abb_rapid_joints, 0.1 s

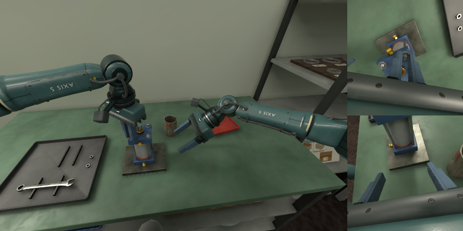R joints 73 46 -85 91 -58 53 -63, 492 -84 94, -1 77 -64, 100 0 -1, 85. L joints 95 26 -90 93 -85 93 -151, 469 80 164, 0 2 -100, 63 78 1, 13. Torso joints 409. Base. Camera 115 -11 500, 79 -10 -61, -13 -99 0
T_ROB_R: MoveAbsJ [72.7,46.2,-84.6,90.8,-58.0,52.6,-63.2], vmax, fine, tool0;
T_ROB_R: g_MoveTo 85.3;
T_ROB_L: MoveAbsJ [95.2,25.9,-90.0,93.5,-85.5,92.9,-151.2], vmax, fine, tool0;
T_ROB_L: g_MoveTo 12.6;
Set_torso [408.9];
Set_base [0.0,0.0,0.0];

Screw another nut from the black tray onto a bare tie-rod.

T_ROB_R: MoveAbsJ [72.8,46.3,-84.6,90.9,-58.1,52.6,-63.1], vmax, fine, tool0;
T_ROB_L: MoveAbsJ [96.0,25.8,-90.9,93.1,-84.5,92.3,-127.0], vmax, fine, tool0;
T_ROB_L: g_MoveTo 27.6;
